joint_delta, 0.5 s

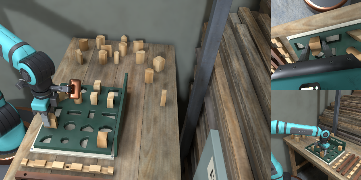R joints 33 -18 122 0 76 -30, 397 -216 59, 0 0 -100, 5 100 0, 40. Camera 695 -863 791, 0 75 -67, 100 3 4

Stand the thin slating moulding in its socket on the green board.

R496500460505540488499
